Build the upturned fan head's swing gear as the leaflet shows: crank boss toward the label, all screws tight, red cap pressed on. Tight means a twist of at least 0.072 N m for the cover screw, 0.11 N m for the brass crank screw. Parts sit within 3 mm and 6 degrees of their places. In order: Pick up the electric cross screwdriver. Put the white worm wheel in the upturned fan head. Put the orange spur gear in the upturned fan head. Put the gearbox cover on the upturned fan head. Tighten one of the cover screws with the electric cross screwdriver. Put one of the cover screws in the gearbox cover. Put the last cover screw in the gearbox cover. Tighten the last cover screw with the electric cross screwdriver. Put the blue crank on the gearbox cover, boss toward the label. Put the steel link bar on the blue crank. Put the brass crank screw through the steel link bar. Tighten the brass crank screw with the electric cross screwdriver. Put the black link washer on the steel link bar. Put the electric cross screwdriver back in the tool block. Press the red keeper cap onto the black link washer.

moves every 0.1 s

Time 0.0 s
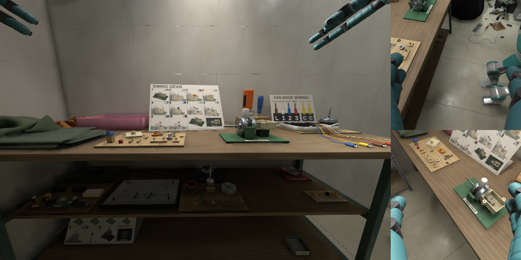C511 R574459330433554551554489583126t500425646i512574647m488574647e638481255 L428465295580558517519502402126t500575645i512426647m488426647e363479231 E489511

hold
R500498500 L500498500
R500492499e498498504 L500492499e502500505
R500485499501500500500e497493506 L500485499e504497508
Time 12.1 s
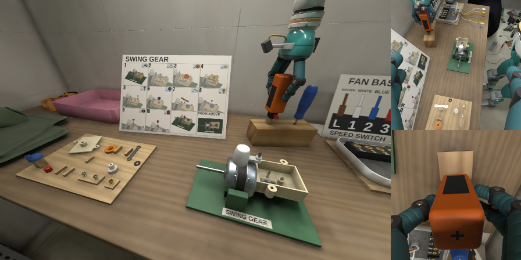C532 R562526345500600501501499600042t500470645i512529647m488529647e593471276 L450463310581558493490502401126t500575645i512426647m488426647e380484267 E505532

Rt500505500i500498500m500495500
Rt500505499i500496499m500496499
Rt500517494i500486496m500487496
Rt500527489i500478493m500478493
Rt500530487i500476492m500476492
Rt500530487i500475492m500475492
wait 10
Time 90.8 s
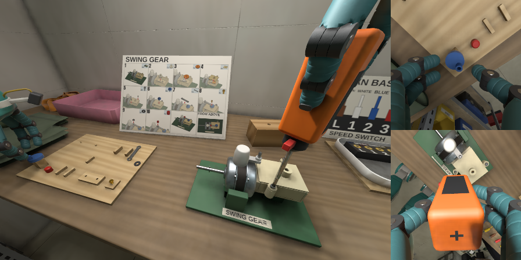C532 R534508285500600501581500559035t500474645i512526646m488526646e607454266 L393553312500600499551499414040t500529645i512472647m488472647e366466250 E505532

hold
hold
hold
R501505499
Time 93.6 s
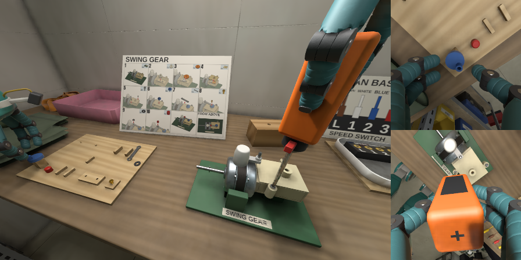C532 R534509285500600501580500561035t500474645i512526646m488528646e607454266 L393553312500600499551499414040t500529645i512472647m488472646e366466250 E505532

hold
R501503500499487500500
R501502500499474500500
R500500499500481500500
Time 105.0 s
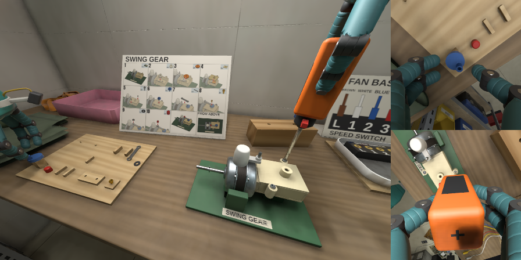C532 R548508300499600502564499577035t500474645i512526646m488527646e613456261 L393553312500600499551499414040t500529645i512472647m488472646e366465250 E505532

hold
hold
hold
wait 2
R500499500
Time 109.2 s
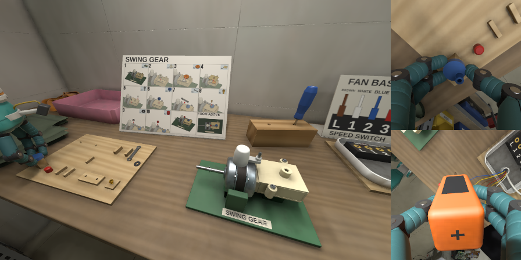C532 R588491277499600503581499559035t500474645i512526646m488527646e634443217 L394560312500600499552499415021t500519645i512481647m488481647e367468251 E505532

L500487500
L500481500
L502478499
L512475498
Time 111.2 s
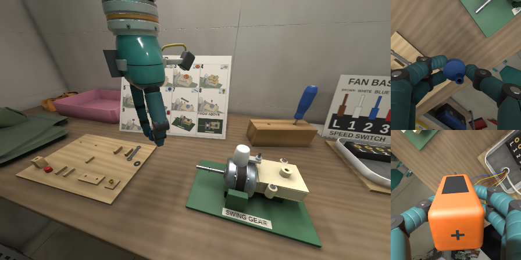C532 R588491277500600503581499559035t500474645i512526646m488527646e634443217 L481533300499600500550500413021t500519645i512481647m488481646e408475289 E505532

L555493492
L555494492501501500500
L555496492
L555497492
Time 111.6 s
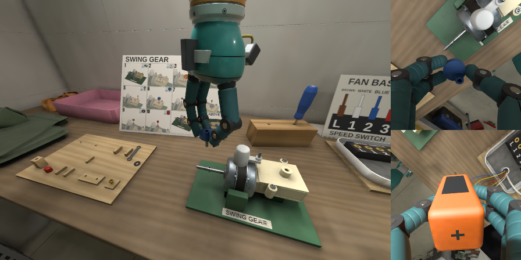C532 R588491277500600503581499559035t500474645i512526646m488527646e634443217 L505531296499600501549501413021t500519645i512481647m488481646e431475295 E505532

L555498492500501499500
L555499492
L555500492
L554505492
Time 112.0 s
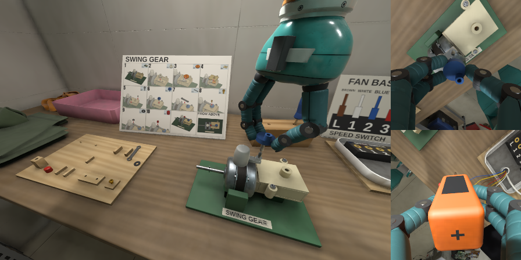C532 R588491277500600503581499559035t500474645i512526646m488527646e634443217 L532530293499600500548501413021t500519645i512481647m488481646e455475294 E505532

L549511493
L531518495
L512520498
L502514500
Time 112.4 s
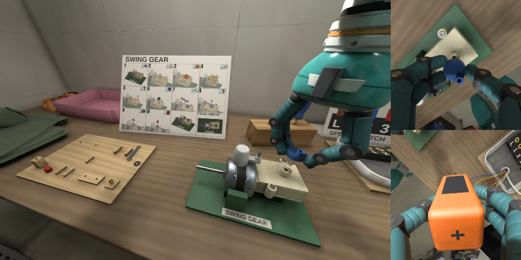C532 R589492278499600503580499560035t500474645i512526646m488527646e635444219 L545539292499600500549501413021t500519645i512481647m488481646e470478290 E505532

hold
hold
L499500500
hold
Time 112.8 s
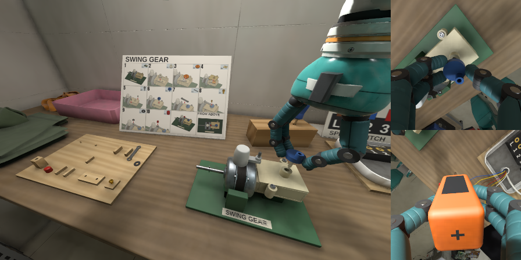C532 R588491277499600503581499559035t500474645i512526646m488527646e634443217 L544538291500600501548501413021t500519645i512481647m488481646e469478289 E505532

L499502500501500500500
L499503500
L500504500
L500505500
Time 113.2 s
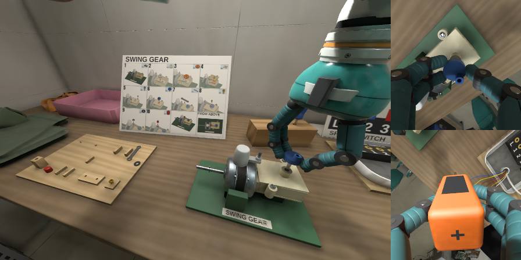C532 R588491277499600503581499559035t500474645i512526646m488527646e634443217 L543540291499600502548502413021t500519645i512481647m488481646e469478289 E505532

L500505500
L500505500
L500505500
L500506500
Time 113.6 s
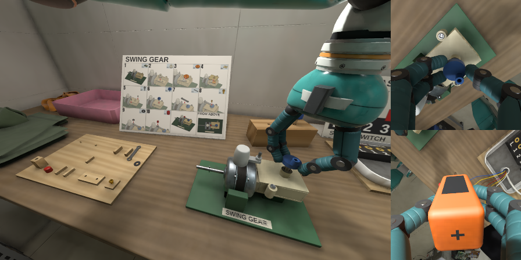C532 R588491277499600503581499559035t500474645i512526646m488527646e634443217 L543542291500600502548502413021t500519645i512481647m488481646e469479289 E505532

L500505500
L500505500
L499505500
L499506500
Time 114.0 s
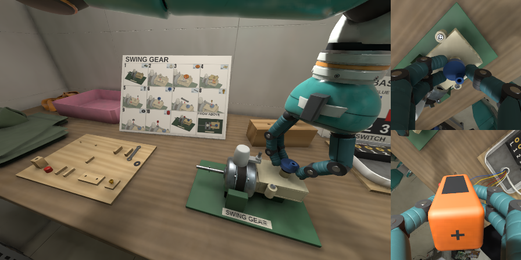C532 R588491277499600503581499559035t500474645i512526646m488527646e634443217 L543544291499600502548502412021t500519645i512481647m488481646e469481288 E505532

L500505500
L500505500
L500504500
L500503500
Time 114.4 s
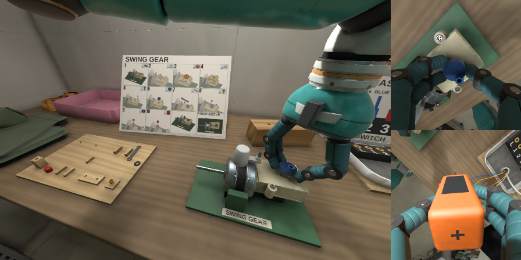C532 R588491277499600503581499559035t500474645i512526646m488527646e634443217 L543546291500600502548502413021t500519645i512481646m488481646e469482288 E505532

hold
L500500500
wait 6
Lt500497499i500502499m500502499
Lt500501500i500499500m500499500
Lt500502500i500498500m500498500
Lt500503500i500497500m500497500
Lt500504500i500496500m500496500
hold
hold
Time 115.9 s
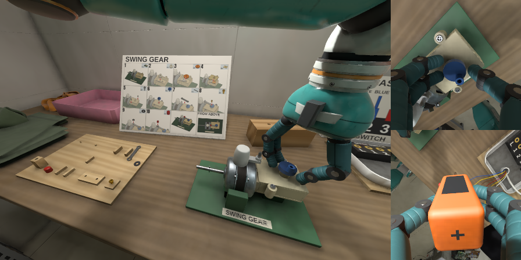C532 R588491277499600503581499559035t500474645i512526646m488527646e634443217 L543546291500600502548502413032t500525645i512476647m488476647e469482288 E505532

Lt500501500
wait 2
L500497500
L500492500
L500484500
L500478499
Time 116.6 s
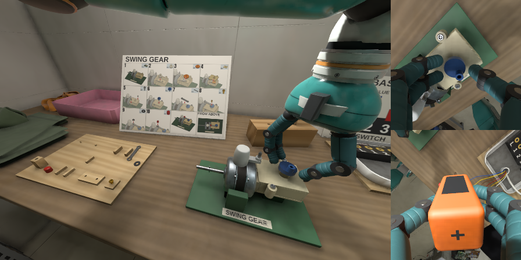C532 R588491277499600503581499559035t500474645i512526646m488527646e634443217 L543544291499600502548502412032t500525645i512476647m488476647e469480289 E505532

L500482500
hold
Ri500474490m500476493
hold
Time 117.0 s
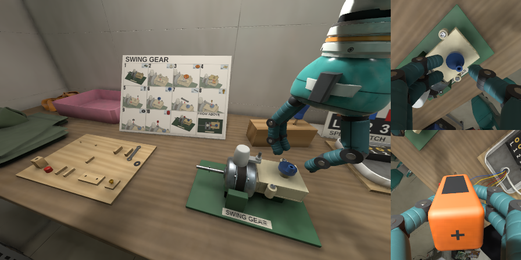C532 R588491277499600503581499559035t500474645i512526646m488527646e634443217 L543538291500600502548502413032t500525645i512476647m488476647e469477289 E505532

hold
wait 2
Lt500503501i500497501m500497501
Lt500515504i500485503m500485503
Lt500531505i500468504m500468504
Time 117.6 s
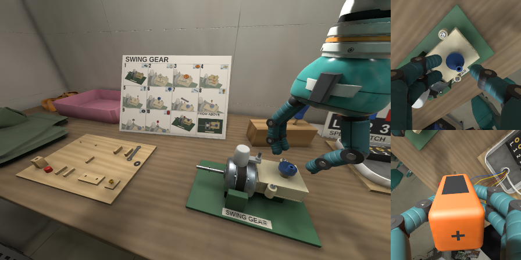C532 R588491277499600503581499559035t500474645i512526646m488527647e634443217 L543538291499600502548502413041t500530647i512472648m488472648e469477289 E505532

Lt500543500i500462501m500462501
Lt500532497i500465497m500465497
Lt500521495
Lt500510497i500489497m500489497
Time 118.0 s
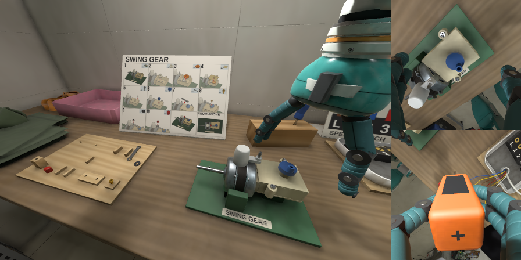C532 R588491277499600503581499559035t500474645i512526646m488527647e634443217 L543538291500600502548502413120t500569648i512432649m488432649e469477289 E505532

Lt500506498
Lt500501499i500499499
hold
L498498500500498500500t500494500i500505500m500505500
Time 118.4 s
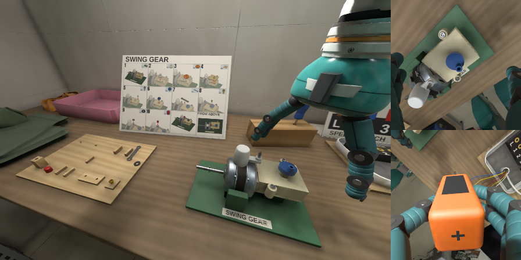C532 R588491277499600503581499559035t500474645i512526646m488527647e634443217 L543538291500600502548502413126t500575646i512427647m488426647e469477289 E505532

L493490503500492500500t500488500i500511500m500512500
L486485506501485499500t500488500i500511500
L478488509503477495500t500490499i500510499m500509499
L471496511505471491500t500493499i500510499m500510499
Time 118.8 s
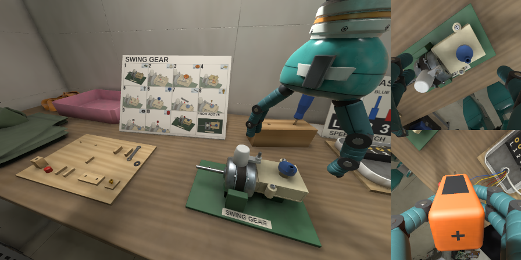C532 R588491277499600503581499559035t500474645i512526646m488527647e634443216 L539534293501600503562502422108t500563646i512438647m488438647e462476292 E505532

L469500512506468489500t500495500i500511500m500510500
L470500512506468487500t500495500i500512500m500511500
L470500512507469486500t500494500i500512497m500512498e452515501
L470501511506470485500t500492500i500512493m500511495
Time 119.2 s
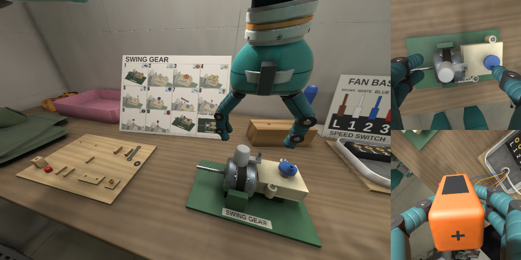C532 R588491277499600503581499559035t500474645i512526646m488527647e634443216 L525533299516597518593491463085t500555645i512454646m488452646e441480294 E505532

L470502511505470484500t500491500i500513487m500512489
L469502512505469484500t500491499i500512487m500513486
L469502512504470484500t500491495i500511491m500511489
L470503512502470484500t500491491i500510496m500510494
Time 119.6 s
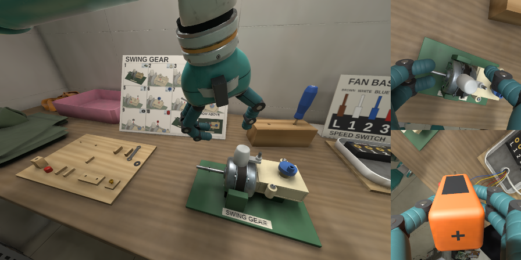C532 R588491277499600503581499559035t500474645i512526646m488527647e634443216 L512534304527590535595469505057t500544644i512470632m488469632e422488291 E505532

L470505512500470485500t500490488i500510499m500509498
L470505512500470485500t500489489i500505500m500505500
L470505512499470485500t500491493i500505500m500505500
L470506512496471486500t500493497i500504500m500505500
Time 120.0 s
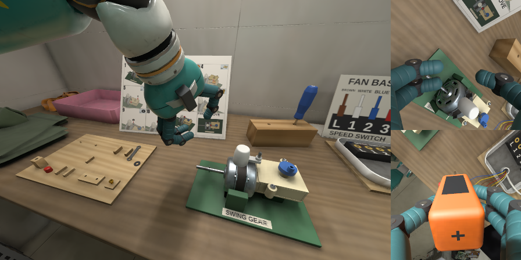C532 R588491277499600503581499559035t500474645i512526646m488527647e634443216 L499536310528583548574449545036t500530631i512478631m488477631e408497283 E505532

L470508513494471486500t500495499
L470508514493470487500t500495500
L470509513492470489500m500500499
L471509513490470490500t500496499i500502499m500501499
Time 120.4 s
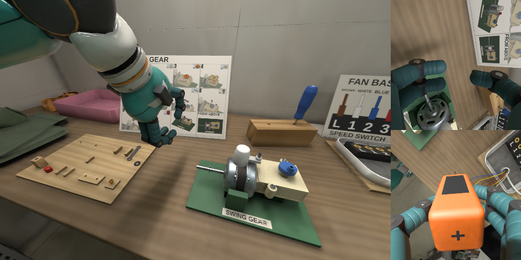C532 R588491277499600503581499559035t500474645i512526646m488527647e634443216 L486539316522583550536445575026t500524630i512482631m488481630e400504275 E505532

L472510513488470490500t500496500i500500499m500501500
L472510513487471491500t500498499i500501499
L472510514487471493500t500497499i500502500m500503500
L472509514486470494500t500499499i500500501m500501500
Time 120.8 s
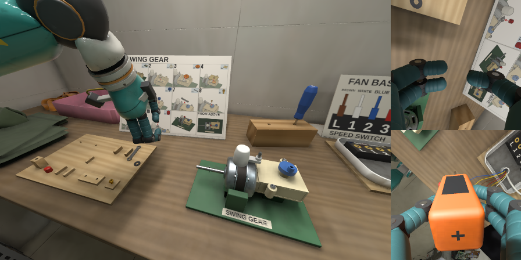C532 R588491277499600503581499559035t500474645i512526646m488527647e634443217 L473544321513590542491459591022t500521629i512483630m488482630e398507271 E505532

L473509513485470495500t500499501i500499501m500499501
L473510513484470496500
L473510513484470497500m500499500
L475510513485469497500i500499500
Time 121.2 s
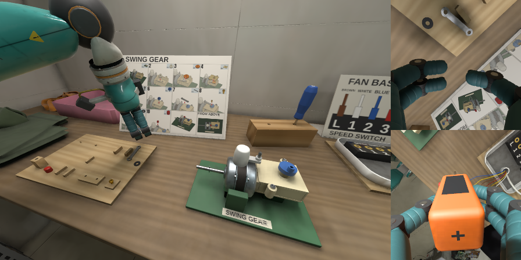C532 R588491277499600503581499559035t500474645i512526646m488527647e634443217 L461548327504597523449482584021t500520630i512482631m488482631e399509272 E505532

L479514511486468498500
L483519509487468499500
L488524506489467499500
L493526504491468500500
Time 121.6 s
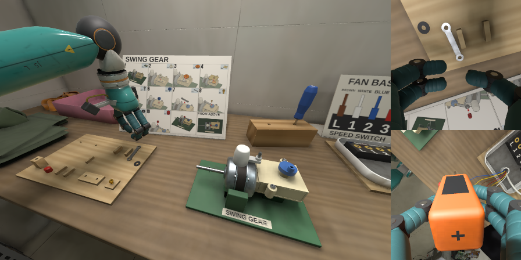C532 R588491277499600503581499559035t500474645i512526646m488527647e634443217 L454556330500600504414498551021t500520630i512482631m488482630e405511273 E505532

L497523502495475500500
L499516501499483500500
L500508500
L500502500501498501500
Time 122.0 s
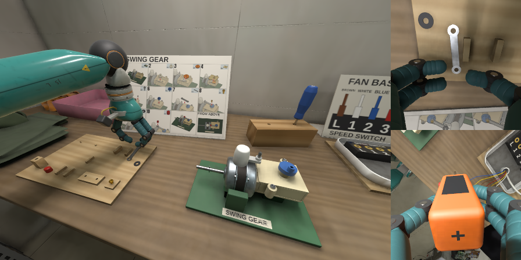C532 R588491277499600503581499559035t500474645i512526646m488527647e634443217 L453563331500600499404500526021t500520630i512482631m488482630e408514272 E505532

L500500500
L500500500500500500500
hold
hold
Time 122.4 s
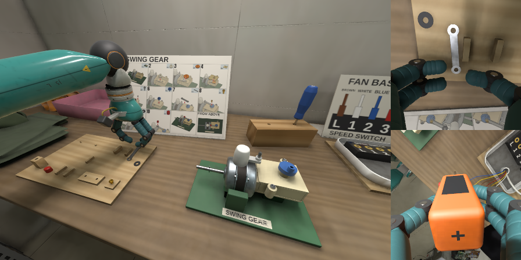C532 R588491277499600503581499559035t500474645i512526646m488527647e634443217 L453563331499600500403499526021t500520630i512482631m488482630e408514272 E505532

L500503500
L500507500
L500511500
L500512500
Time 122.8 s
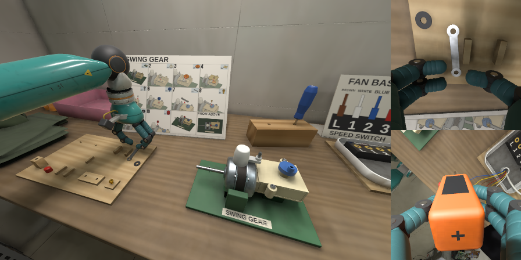C532 R588491277499600503581499559035t500474645i512526646m488527647e634443217 L453566331499600500403499526021t500520630i512482631m488482630e408515272 E505532

L500510500500501499500
L500507500
L500504500500500500500
hold
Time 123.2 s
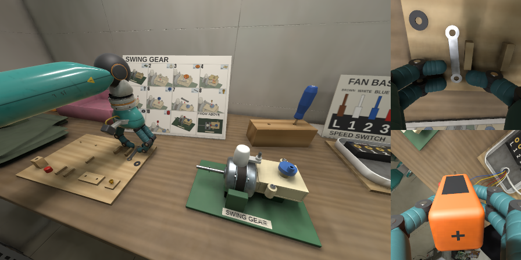C532 R588491277499600503581499559035t500474645i512526646m488527647e634443217 L453569331500600499404500527021t500520630i512482631m488482630e409516271 E505532

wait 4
Lt500498500i500502500m500501500
Lt500494500i500505500m500505500
Li500505500
Li500505500m500505500
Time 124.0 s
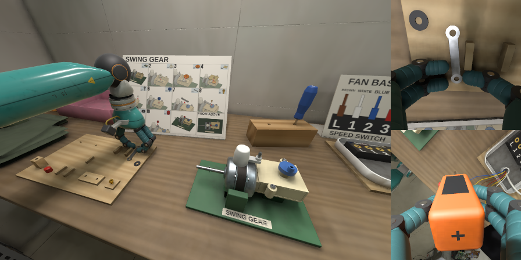C532 R588491277499600503581499559035t500474645i512526646m488527647e634443217 L453569331500600500404500527013t500515630i512485631m488485630e409516271 E505532

Lt500497500i500505500m500505500
Lt500497500i500505500m500505500
Lt500497500i500505500m500505501
Lt500501499i500505500m500501500
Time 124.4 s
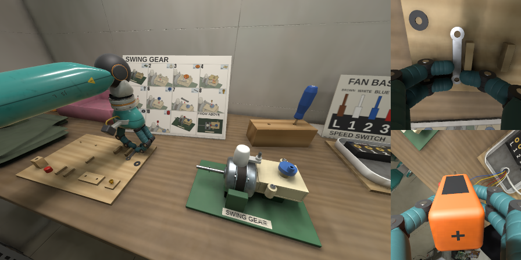C532 R588491277499600503581499559035t500474645i512526646m488527647e634443217 L453569331500600500404500527006t500513631i512491631m488489631e409516271 E505532

L499501500i500505500m500500499
Lt500497498i500501499m500502498
L499502500t500495498i500501498m500503498
hold
Rt500529488m500475491 L500503500
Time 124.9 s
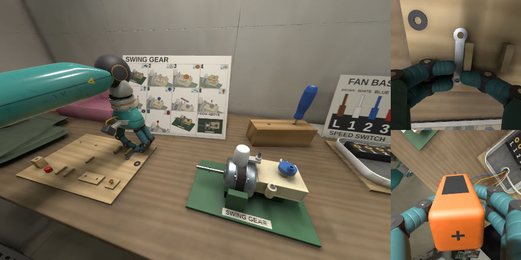C532 R588491277499600503581499559035t500474645i512526646m488527647e634443217 L453570331500600500404500526006t500513630i512491630m488490630e409516271 E505532

hold
hold
L500502499
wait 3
L500499500
L500495500
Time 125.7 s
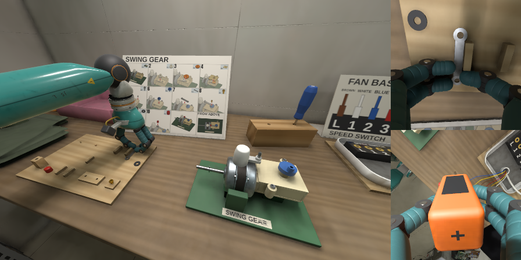C532 R588491277499600503581499559035t500474645i512526646m488527647e634443217 L453570331500600500404500526006t500513630i512491630m488490631e409516271 E505532

L500489500500502500500
L500480500500513500500
L500473500500524500500
L500473500500531500500
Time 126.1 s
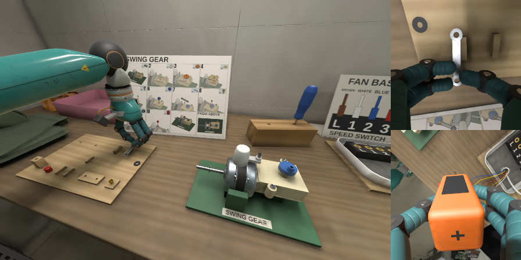C532 R588491277499600503581499559035t500474645i512526646m488527647e634443217 L453562331499600500410500544003t500512629i512493630m488490630e406512273 E505532

L502476499499534500500i500502499m500503499
L505479498499535500500m500502500
L509481496500535500500t500498501i500502501m500501501
L509487495500528500500t500497501m500503501e496483508
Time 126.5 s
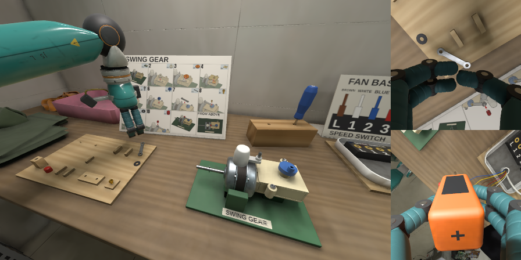C532 R588491277499600503581499559035t500474645i512526646m488527647e634443217 L455552330499600500444500583000t500509628i512494629m488493629e404505277 E505532

L505494497500514500500t500496501i500502501
Lt500499500i500501500m500501500
L500501500t500498499i500503499m500502499
Lt500498498m500502499
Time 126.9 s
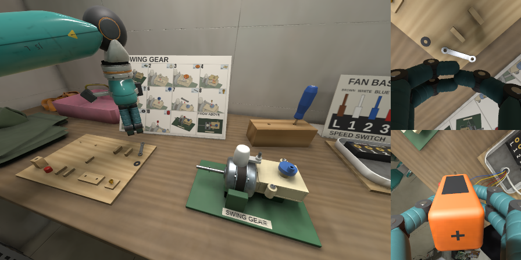C532 R588491277499600503581499559035t500474645i512526646m488527647e634443217 L456551329499600500454500589000t500506629i512496630m488495630e403502278 E505532

L500500500
Lt500499500i500501500m500501500
hold
hold
hold
Lt500499499
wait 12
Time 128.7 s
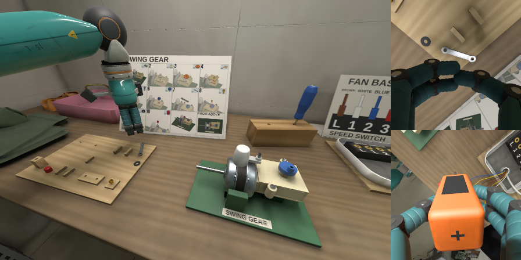C532 R588491277499600503581499559035t500474645i512526646m488527647e634443217 L456551329499600500454500589000t500506629i512496630m488496630e403503278 E505532

hold
hold
hold
hold
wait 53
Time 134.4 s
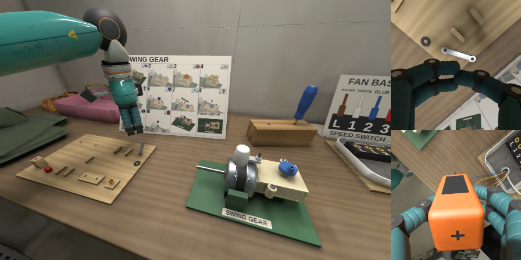C532 R588491277499600503581499559035t500474645i512526646m488527647e634443217 L456551329499600500454500589000t500506629i512496630m488496630e403503278 E505532

L500501501500491500500
L500502502500480500500t500504500i500496500m500496500
L501503502500471500500t500511501i500489500m500489500
L501504503500466500500t500513501i500485500m500486500e504503501
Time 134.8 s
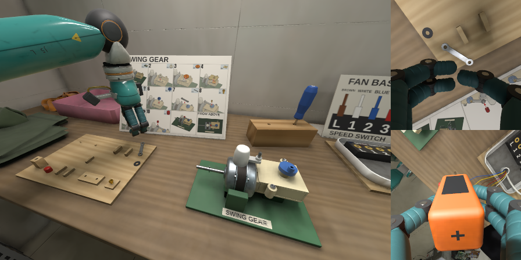C532 R588491277499600503581499559035t500474645i512526646m488527647e634443217 L456552330499600499428500569006t500513629i512490630m488490630e405504278 E505532

L501505504500465500500e502499502
L500507504500465500500t500505500
L500512503500464500500
L500518502500466500500
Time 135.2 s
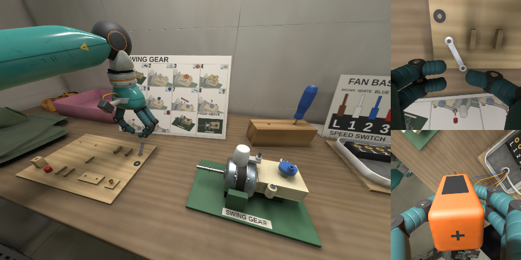C532 R588491277499600503581499559035t500474645i512526646m488527647e634443217 L457556331499600499403500523022t500520630i512481630m488482630e406506278 E505532

L501521502500477500500
L500522501500490500500
L500514500500497500500
hold
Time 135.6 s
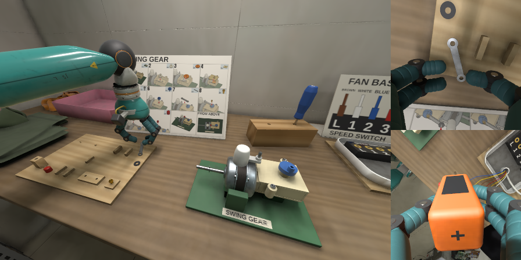C532 R588491277499600503581499559035t500474645i512526646m488527647e634443217 L457563332499600499400499508022t500520630i512481631m488481630e409510276 E505532

hold
L500504500
L499508500
L499511500
L500512500
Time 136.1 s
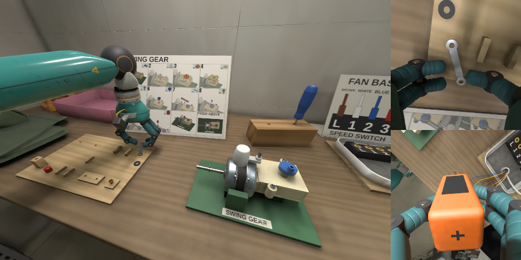C532 R588491277499600503581499559035t500474645i512526646m488527647e634443217 L456566332499600499400499508022t500520630i512481631m488481630e409511275 E505532

L500510500
L500507500
hold
hold
